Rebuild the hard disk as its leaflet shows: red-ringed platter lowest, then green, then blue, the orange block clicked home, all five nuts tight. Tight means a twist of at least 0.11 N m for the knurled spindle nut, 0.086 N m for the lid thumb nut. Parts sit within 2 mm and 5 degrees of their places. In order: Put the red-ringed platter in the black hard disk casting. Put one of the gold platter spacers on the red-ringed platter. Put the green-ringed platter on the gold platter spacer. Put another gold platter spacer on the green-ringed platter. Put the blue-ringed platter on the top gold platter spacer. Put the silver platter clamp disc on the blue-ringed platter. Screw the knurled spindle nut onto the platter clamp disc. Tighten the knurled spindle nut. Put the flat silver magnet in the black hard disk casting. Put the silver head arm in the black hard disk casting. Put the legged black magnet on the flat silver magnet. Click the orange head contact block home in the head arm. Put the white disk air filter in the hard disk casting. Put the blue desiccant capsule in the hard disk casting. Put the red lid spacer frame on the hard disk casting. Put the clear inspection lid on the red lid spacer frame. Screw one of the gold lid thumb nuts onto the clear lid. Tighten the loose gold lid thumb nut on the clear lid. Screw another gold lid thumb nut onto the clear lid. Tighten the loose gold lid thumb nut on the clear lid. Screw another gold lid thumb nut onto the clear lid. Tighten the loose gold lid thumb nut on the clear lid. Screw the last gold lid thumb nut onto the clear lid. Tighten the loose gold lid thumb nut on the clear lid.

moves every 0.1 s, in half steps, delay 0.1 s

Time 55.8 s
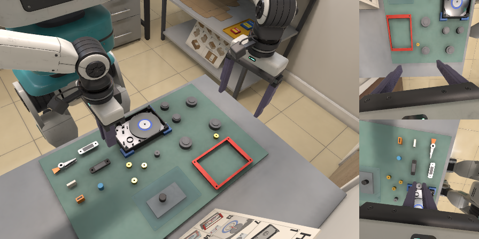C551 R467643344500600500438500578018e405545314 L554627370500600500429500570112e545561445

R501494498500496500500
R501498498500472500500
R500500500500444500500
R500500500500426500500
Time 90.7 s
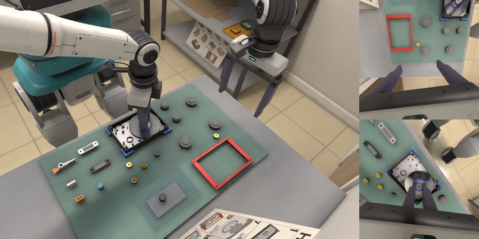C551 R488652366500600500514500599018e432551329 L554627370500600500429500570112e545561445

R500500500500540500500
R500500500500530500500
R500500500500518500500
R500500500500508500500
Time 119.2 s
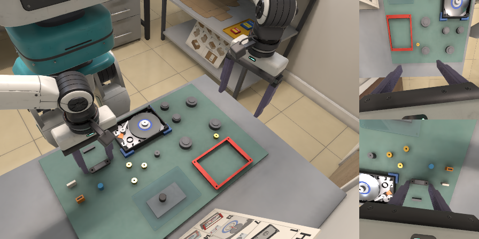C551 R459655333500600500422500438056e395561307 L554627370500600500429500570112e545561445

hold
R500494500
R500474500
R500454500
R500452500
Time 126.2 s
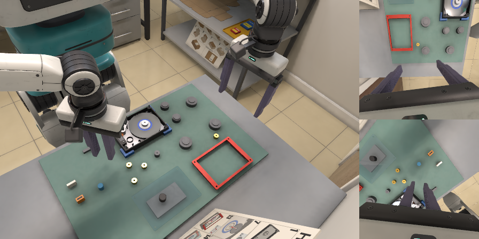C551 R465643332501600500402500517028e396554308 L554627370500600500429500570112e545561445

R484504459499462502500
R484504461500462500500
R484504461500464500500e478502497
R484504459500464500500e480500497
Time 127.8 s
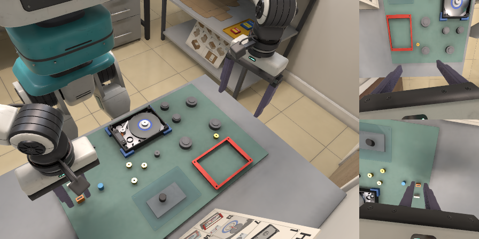C551 R455647306500600500420500439028e383560305 L554627370500600500429500570112e545561445

R502512501500498500500
R504524501
R502526501500498500500
R501522498
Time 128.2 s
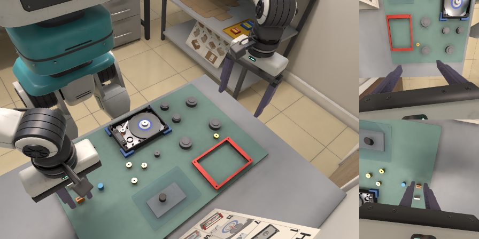C551 R456651306500600500421500439028e384561305 L554627370500600500429500570112e545561445

R501514498
R500508500
hold
hold
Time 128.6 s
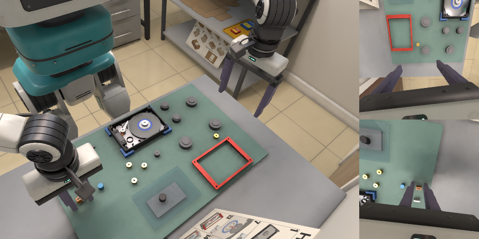C551 R456653306500600500421500438028e384563305 L554627370500600500429500570112e545561445

R500500500500500500472
hold
hold
hold
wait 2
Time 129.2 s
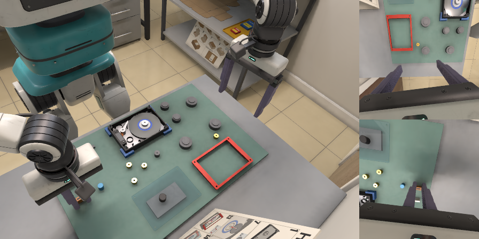C551 R456653306500600500421500438017e384563305 L554627370500600500429500570112e545561445

hold
R498490499
R499478502
R505454516
R510436533e503464505
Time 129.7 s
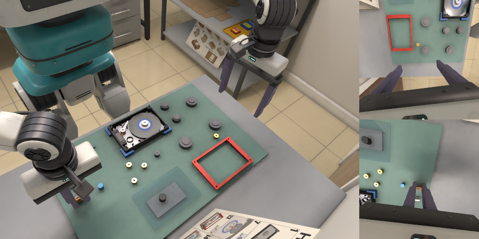C551 R456651306500600500421500438017e384562305 L554627370500600500429500570112e545561445

R517450561e519468506
R524478586e532478506
R527492596
R528494598
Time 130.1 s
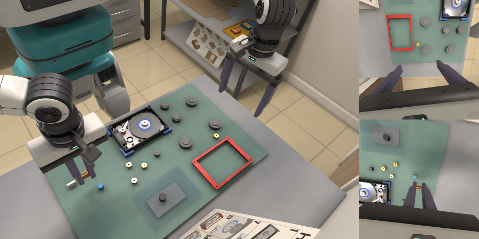C551 R459641319500600499421500438017e387556306 L554627370500600500429500570112e545561445

R527496600
R527496600
R528496598
R527496596e564490524
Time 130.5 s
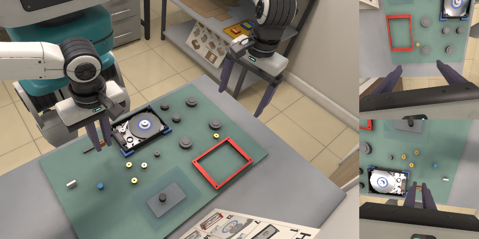C551 R465640341500600499421499438017e400554309 L554627370500600500429500570112e545561445

R522504584e561490527
R519512568
R512518540
R505518516
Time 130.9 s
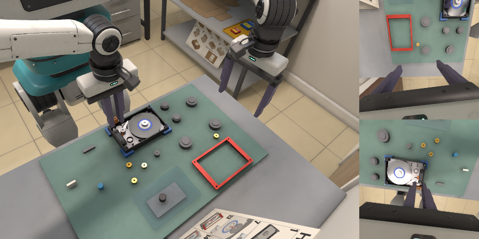C551 R470641359499600499421499438017e413552315 L554627370500600500429500570112e545561445

R501512504
R502508501
hold
hold
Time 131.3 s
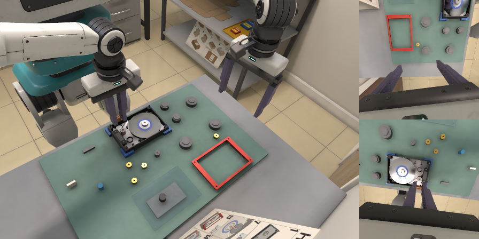C551 R471644361500600500421500438017e416554316 L554627370500600500429500570112e545561445

hold
R498504499
R501510498
R501522498
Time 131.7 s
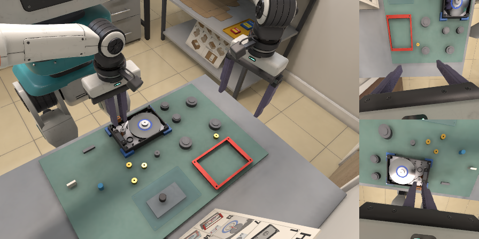C551 R471645361500600500421500438017e416554316 L554627370500600500429500570112e545561445

R500530500
R499526502
R500516500
R500508500
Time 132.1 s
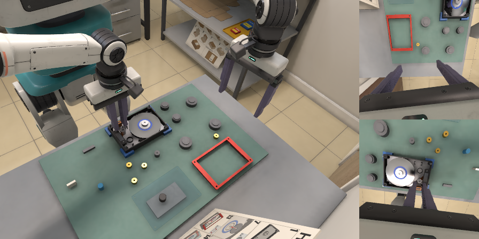C551 R471650361500600500421500438017e417557316 L554627370500600500429500570112e545561445

R500504500
hold
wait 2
R500500500500500500510
R500500500500500500505
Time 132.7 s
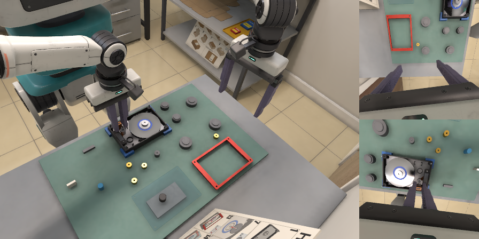C551 R471651361500600500421500438017e417558316 L554627370500600500429500570112e545561445

hold
hold
hold
hold
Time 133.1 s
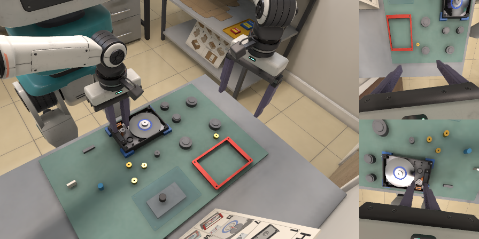C551 R471651361500600500421500438024e417558316 L554627370500600500429500570112e545561445

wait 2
R500498500
R500496500
R500496500
R500496500
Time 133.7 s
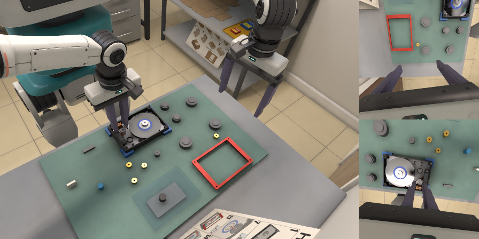C551 R471650361500600500421500438022e417557316 L554627370500600500429500570112e545561445

hold
hold
hold
R500500500494500494486
R500500500487500489500
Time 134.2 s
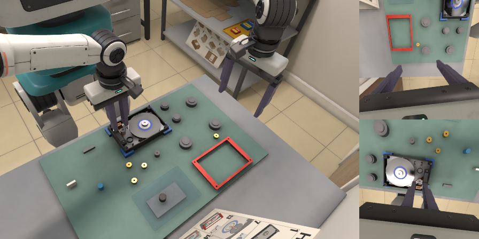C551 R471650361500600500421500438022e417557316 L554627370500600500429500570112e545561445

R500498500485500489500
R500498500487500489500
R500504500
R500508500496502499500
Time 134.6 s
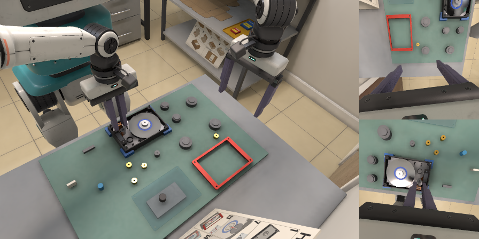C551 R471650361508599490421500438006e418554317 L554627370500600500429500570112e545561445

R500508500
R500508500500500500500
R500510500
R500514500
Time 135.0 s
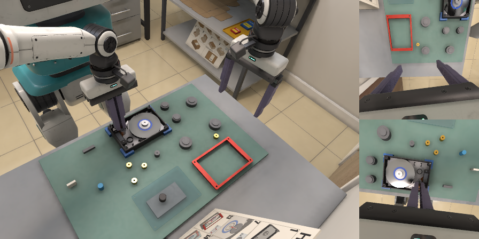C551 R471651361509599488421500439006e419555317 L554627370500600500429500570112e545561445

hold
R499516502
hold
hold
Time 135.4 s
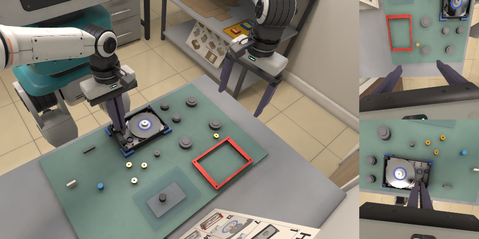C551 R471651361509599488421500439006e419555317 L554627370500600500429500570112e545561445

R500490500
R497466497502500501500
R483450475507500504500
R466454450512500508526
R458478431510500508500e417492465
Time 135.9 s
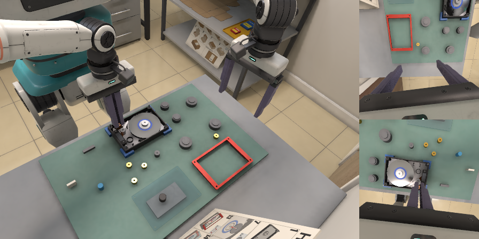C551 R469645359507599490421500439006e414552316 L554627370500600500429500570112e545561445

R453500421506500506500e417500470
R450508418505500504500
R450508416503500503500
R450510418503500503500
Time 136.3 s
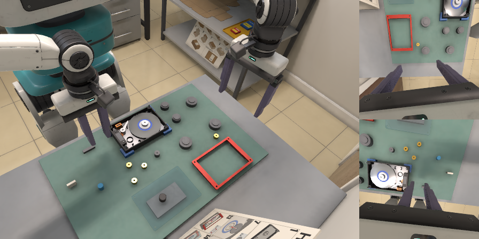C551 R458643340503600498421501439032e390553307 L554627370500600499429500570112e545561445

R452508418503500503500
R455510428501500504500
R463510441501502504500e460506499
R477510461e477502501
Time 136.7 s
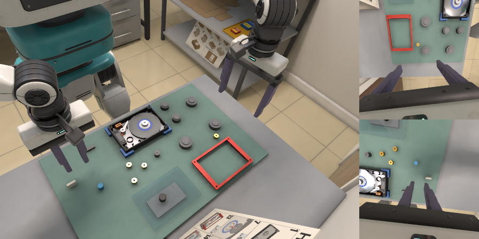C551 R449645325501600500421501438032e379556306 L554627370500600500429500570112e545561445

R490510480
R496508492
R499504497
R501502498
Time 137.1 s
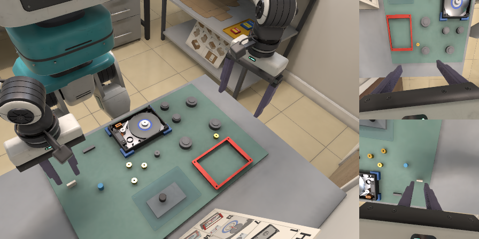C551 R446647319500600500421500439032e375557306 L554627370500600500429500570112e545561445

R500502500
hold
hold
R501512498500498500500
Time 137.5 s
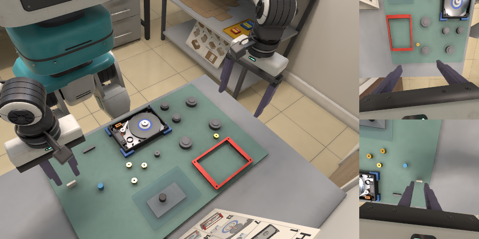C551 R445647319500600500421500439032e375557306 L554627370500600500429500570112e545561445

R501524498
R501528498500498500500
R501522498
R500514500
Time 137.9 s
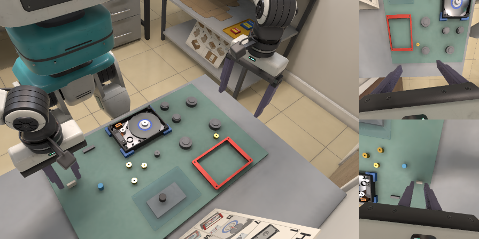C551 R446652319500600500422500438032e376559305 L554627370500600500429500570112e545561445

R500508500
hold
hold
R500500500500500500468
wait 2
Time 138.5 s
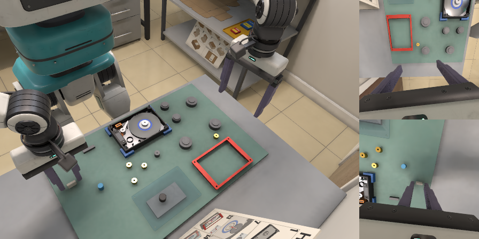C551 R446653319500600500422500438032e376560305 L554627370500600500429500570112e545561445

hold
hold
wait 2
R500496500
R502486501
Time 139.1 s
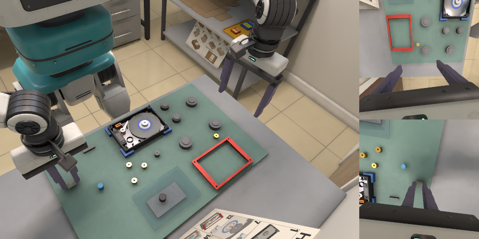C551 R446653319500600500422500438021e376560305 L554627370500600500429500570112e545561445

R505460504
R513440511
R536448531e534470505
R559470550e568476506
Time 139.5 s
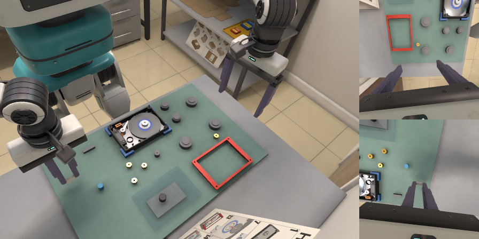C551 R448644320500600500422500438021e379555306 L554627370500600500429500570112e545561445

R571486558e584488507
R572494560e587492512
R572498562e585494518
R574498563501502498500e581500521
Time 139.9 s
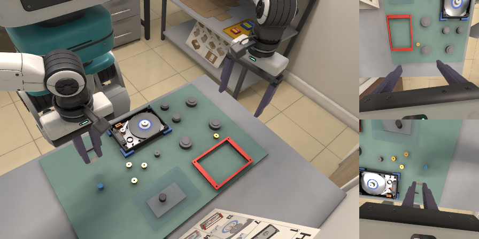C551 R461641332499600500422499438021e394553308 L554627370500600500429500570112e545561445

R574498561e583498528
R571498560
R557506549
R541516535
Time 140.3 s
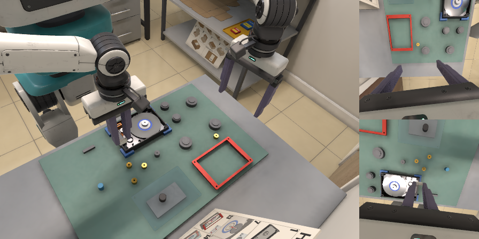C551 R477641345499600500421499439021e412552314 L554627370500600500429500570112e545561445

R523520520
R510516508
R504510501
R500506500
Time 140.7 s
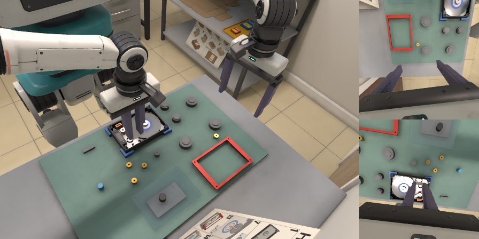C551 R483644351500600500421500439021e419555318 L554627370500600500429500570112e545561445

hold
hold
R500500500
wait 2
R500506500
R499512502
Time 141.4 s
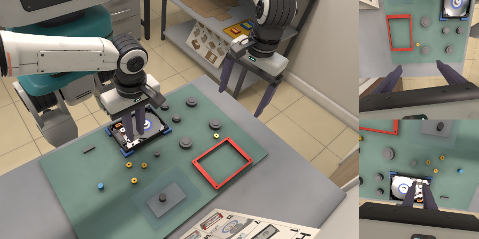C551 R483645351500600500421500439021e419556317 L554627370500600500429500570112e545561445

R499518502
R500524500
R501522498
R500518500
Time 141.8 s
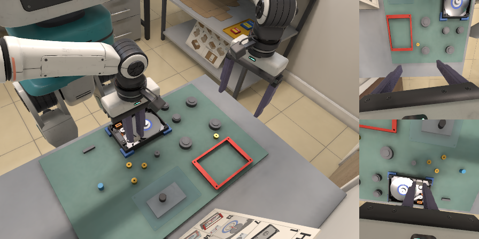C551 R483650351500600500421500439021e420558318 L554627370500600500429500570112e545561445

R500512500
R500506500
hold
hold
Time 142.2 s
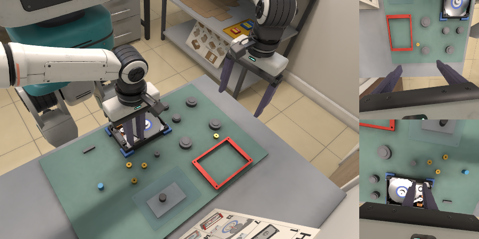C551 R483652351500600500421500439021e420559317 L554627370500600500429500570112e545561445

R500500500500500500510
R500500500500500500505
hold
hold
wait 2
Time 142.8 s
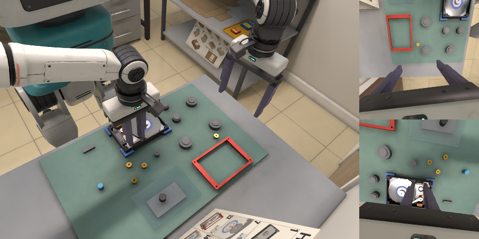C551 R483652351500600500421500439026e420559317 L554627370500600500429500570112e545561445

R500498500
R500482500
R499464496500502500500
R491456482500512500500
R480460466500522500497
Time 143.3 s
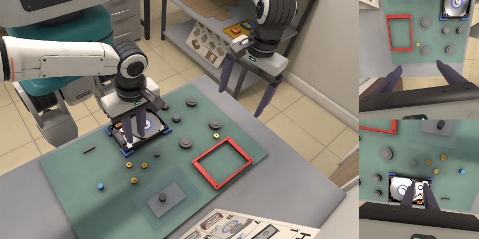C551 R483646350500600500420500440026e420557317 L554627370500600500429500570112e545561445

R474476453500530500500
R471496450502534501500
R471506448502536501500e463492485
R469508447500536500500e461496485
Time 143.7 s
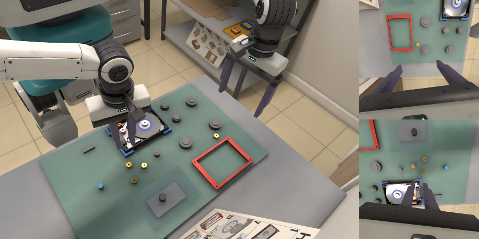C551 R476643338500600501407500464023e409554312 L554628370500600500429500570112e545561445

R469506447499536502500e461500485
R469506447499536502500
R472506446500536500500
R471506448500534500500
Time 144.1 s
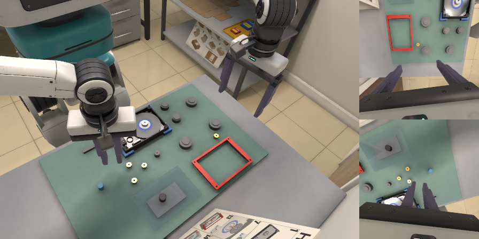C551 R470644327500600501400500491023e400554309 L554627370500600500429500570112e545561445

R474506453498530499500
R477506461497526501500
R486508474499518502500
R491510484500510500500
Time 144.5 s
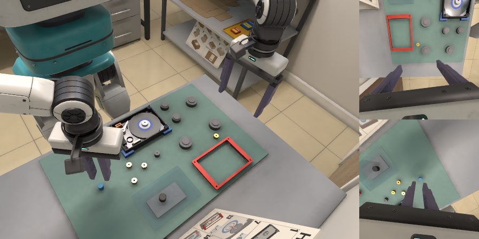C551 R465645319500600500400500509023e395555308 L554627370500600500429500570112e545561445

R496510492500506500500
R499506497
hold
hold
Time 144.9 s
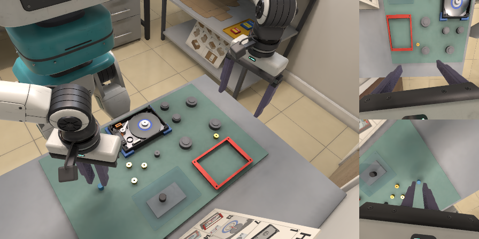C551 R464647317500600500401500513023e394556307 L554627370500600500429500570112e545561445

R502514501
R502526501
R502528501
R502524501
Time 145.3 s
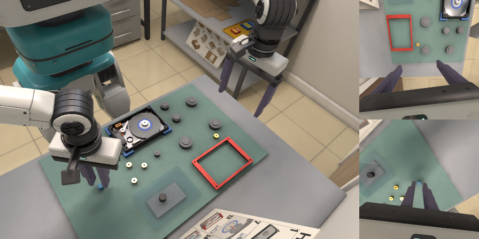C551 R465651317500600500401500513023e395557307 L554627370500600500429500570112e545561445

R500516500
R501508498
hold
R500502500
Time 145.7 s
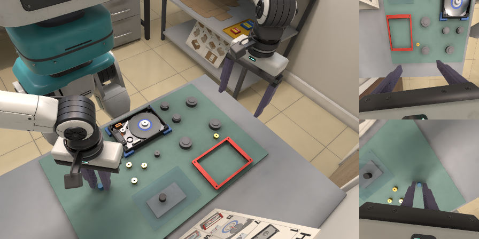C551 R465654317500600500401500513023e396559307 L554627370500600500429500570112e545561445

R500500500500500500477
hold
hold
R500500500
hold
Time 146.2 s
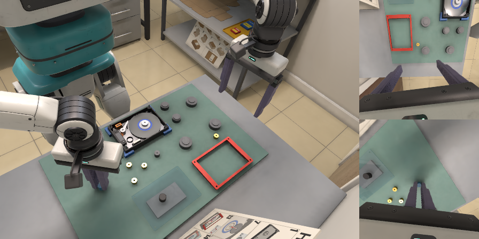C551 R465654317500600500401500513013e396559307 L554627370500600500429500570112e545561445

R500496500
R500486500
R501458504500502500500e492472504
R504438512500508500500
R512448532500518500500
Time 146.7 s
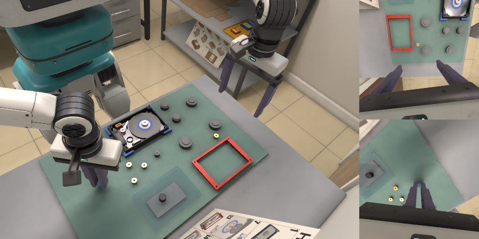C551 R465647318500600500401500514013e394554308 L554628370500600500429500570112e545561445

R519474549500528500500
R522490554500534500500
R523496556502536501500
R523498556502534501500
